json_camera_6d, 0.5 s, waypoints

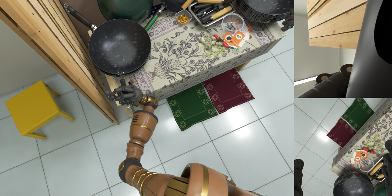R 497 -209 591, 4 31 95, -93 -34 15, 126, tips 0 -75 145, 23 74 147, 0 74 147, -23 74 147. L -143 -41 841, -69 -29 -66, -68 56 47, 0, tips 0 34 146, 23 43 55, 0 30 118, -23 44 55. Camera 1495, -4 -31 -95
{"right": {"position": [0.497, -0.209, 0.591], "rotation": [-0.370, 0.887, -0.278, -0.928, -0.340, 0.150], "gripper": 0.126, "thumb": [0.000, -0.075, 0.145], "index": [0.023, 0.074, 0.147], "middle": [0.000, 0.074, 0.147], "ring": [-0.023, 0.074, 0.147]}, "left": {"position": [-0.143, -0.041, 0.841], "rotation": [-0.237, -0.774, 0.588, -0.679, 0.564, 0.469], "gripper": 0.000, "thumb": [0.000, 0.034, 0.146], "index": [0.023, 0.043, 0.055], "middle": [0.000, 0.030, 0.118], "ring": [-0.023, 0.044, 0.055]}}

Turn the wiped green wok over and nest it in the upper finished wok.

{"right": {"position": [0.497, -0.209, 0.591], "rotation": [-0.370, 0.887, -0.277, -0.928, -0.341, 0.150], "gripper": 0.126, "thumb": [0.000, -0.075, 0.145], "index": [0.023, 0.074, 0.147], "middle": [0.000, 0.074, 0.147], "ring": [-0.023, 0.074, 0.147]}, "left": {"position": [-0.142, -0.041, 0.841], "rotation": [-0.238, -0.779, 0.581, -0.682, 0.559, 0.471], "gripper": 0.126, "thumb": [0.000, 0.082, 0.142], "index": [0.023, -0.073, 0.146], "middle": [0.000, -0.074, 0.148], "ring": [-0.023, -0.073, 0.147]}}
